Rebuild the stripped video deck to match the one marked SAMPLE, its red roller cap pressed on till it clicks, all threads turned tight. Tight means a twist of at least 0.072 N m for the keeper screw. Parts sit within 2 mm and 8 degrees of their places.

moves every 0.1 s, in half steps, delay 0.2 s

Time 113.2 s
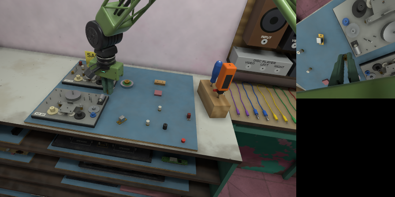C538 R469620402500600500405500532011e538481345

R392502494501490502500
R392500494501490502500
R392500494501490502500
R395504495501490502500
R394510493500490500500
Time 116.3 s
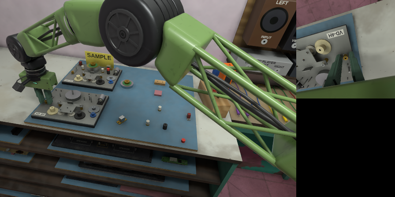C538 R411632398500600500401500514022e503528341

R575460487
R593478482
R602494482
R603498481
R603498481
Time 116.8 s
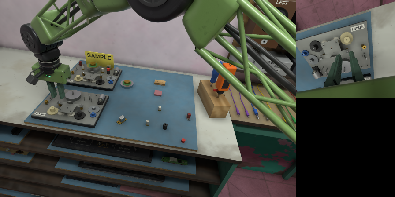C538 R429623395500600501401499514022e512507339

R603500481
R603498481
R602500479
R603500481
R602498484
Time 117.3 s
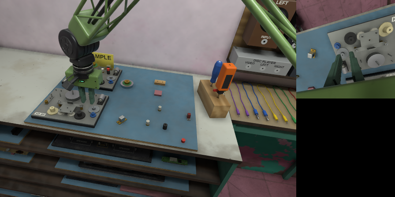C538 R458623390499600501401499514022e528486337

R602498482
R603500481
R603502481
R601502480
R599510481
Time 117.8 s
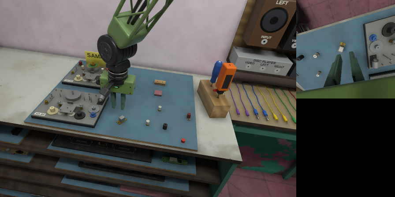C538 R487623385499600501401499514022e542471337

R595522483
R573532488
R543536491
R518530495
R504512500
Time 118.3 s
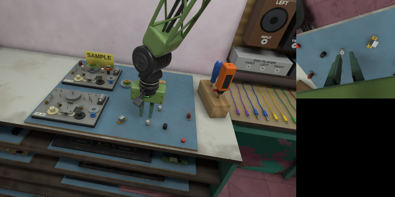C538 R511629381499600500401499514022e553465339

hold
R500500500
hold
R500504500
R500510500
R502516499
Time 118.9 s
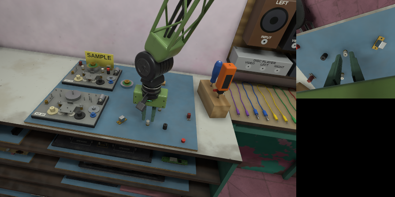C538 R512631381500600500401500514022e552467341

R502520499
R500522500
R500518500
R500510500
hold
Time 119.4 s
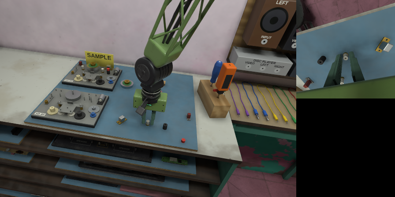C538 R512636380500600500401500514022e550470343

hold
hold
R500500500500500500478
hold
hold
hold
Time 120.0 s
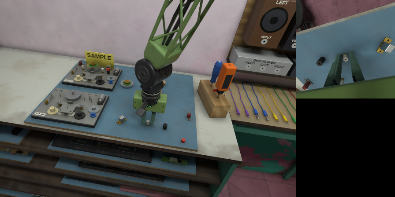C538 R512637380500600500401500514021e550470344

hold
hold
R498488501
R496466502
R479450507500490500500
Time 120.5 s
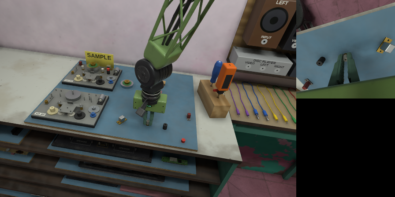C538 R512637380500600500401500514011e550470344

R448446517500478500500
R419458527499468498500
R406474532500462500500
R400490533500458500500
R398498534501458502500
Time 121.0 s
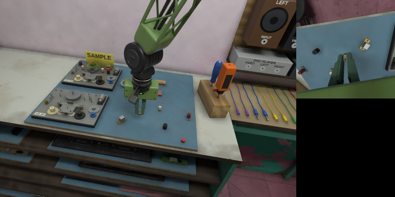C538 R502625384500600500400500499011e550467339

R399500536501458502500
R398500534501458502500
R398502534500458500500
R398502534500458500500
R398502534501460502500
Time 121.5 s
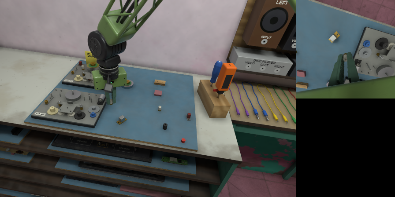C538 R473624393500600500409500459011e537479341

R398500534501460502500
R399502536501458502500
R398504534501458502500
R400502533501460502500
R400502533501460502500
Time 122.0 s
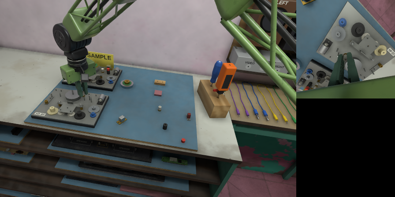C538 R445624403501600500432500427011e522498344

R419512527501466502500
R449524518501480502500
R475522509501490502500
hold
hold
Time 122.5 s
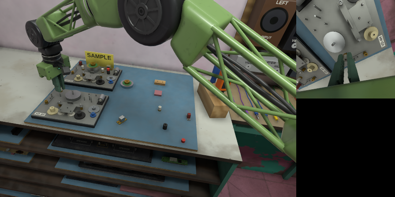C538 R423626410500600500458500409011e510522347

hold
hold
R500504500
R498508501
R498510501
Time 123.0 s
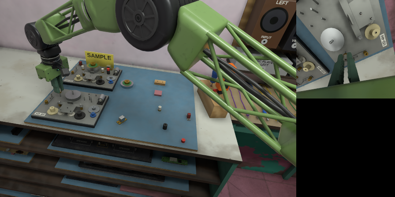C538 R421628410500600500461500408011e509523348

R500510500
R500512500
R500518500
R500518500
R500514500
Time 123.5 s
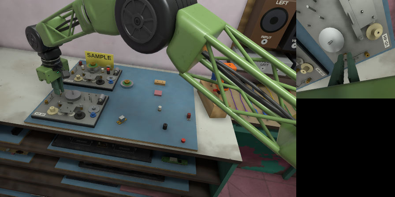C538 R420630410500600500461500408011e509525348

hold
hold
hold
R500502500500500500511
hold
hold
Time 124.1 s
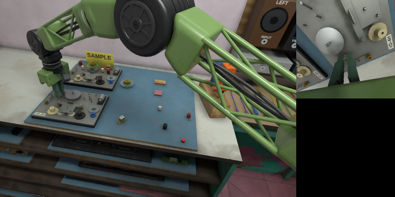C538 R420633410500600500461500408011e508527348

hold
R500488500
R500466500
R518448500
R550442496
